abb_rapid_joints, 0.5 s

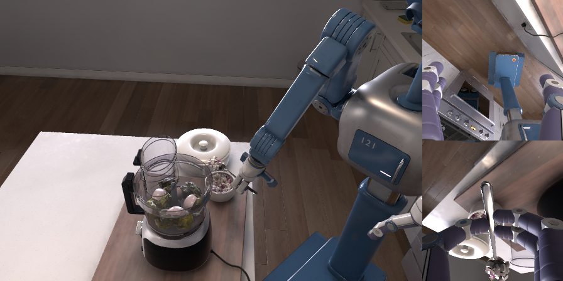R joints 157 -14 123 -8 -35 5, 443 -254 186, -2 -30 -95, 99 12 -6, 3, tips 0 -12 130, 12 8 130, -12 8 131. L joints 162 0 71 0 -90 90, 546 224 471, 0 0 -100, 0 -100 0, 126, tips 0 75 145, 12 -74 147, -12 -74 147. Torso joints 837. Camera 1008 227 988, -51 -57 -65, -75 66 1
T_ROB_R: MoveAbsJ [156.9,-13.6,123.4,-8.4,-34.9,4.9], vmax, fine, tool0;
T_ROB_R: g_MoveTo 3.4;
T_ROB_R: Set_thumb [0.0,-12.2,129.9];
T_ROB_R: Set_index [11.5,8.3,130.2];
T_ROB_R: Set_middle [-11.5,8.3,130.7];
T_ROB_L: MoveAbsJ [161.8,-0.1,71.2,0.1,-89.7,90.0], vmax, fine, tool0;
T_ROB_L: g_MoveTo 126.1;
T_ROB_L: Set_thumb [0.0,75.2,145.4];
T_ROB_L: Set_index [11.5,-74.1,146.5];
T_ROB_L: Set_middle [-11.5,-74.1,146.5];
Set_torso [837.3];

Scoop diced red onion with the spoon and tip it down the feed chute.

T_ROB_R: MoveAbsJ [163.8,-12.4,109.7,-6.0,-54.2,-2.9], vmax, fine, tool0;
T_ROB_R: g_MoveTo 0.0;
T_ROB_R: Set_thumb [0.0,-8.5,127.5];
T_ROB_R: Set_index [11.5,6.2,129.1];
T_ROB_R: Set_middle [-11.5,5.8,129.7];
